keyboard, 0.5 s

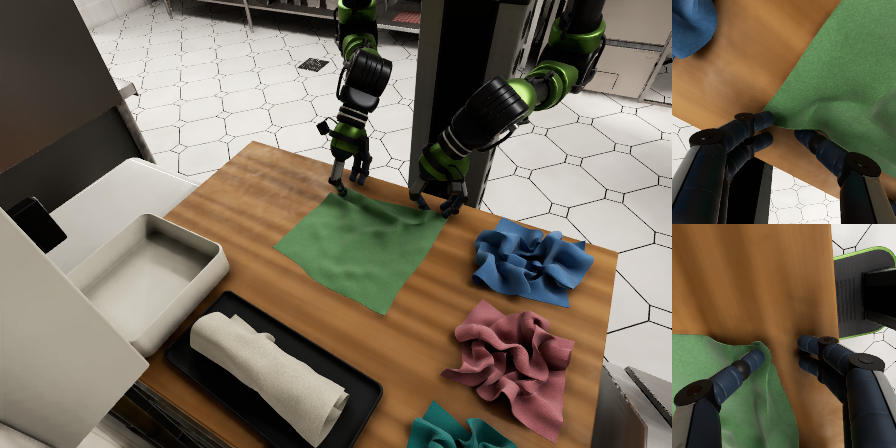R -10 582 680, -1 100 0, 61 1 79, 33, tips 0 -28 145, 12 22 146, -12 22 147. L 163 582 584, -1 100 -2, -100 -1 3, 20, tips 0 19 146, 12 -18 147, -12 -18 147. Base. Camera 600, -5 72 69, 100 7 0

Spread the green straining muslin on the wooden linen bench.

R> d2 r4 w5 z14 thumb 0 -1 1 index 0 3 0 middle 0 3 0 L> d4 r4 w8 z6 thumb 0 2 0 index 0 -3 0 middle 0 -3 0
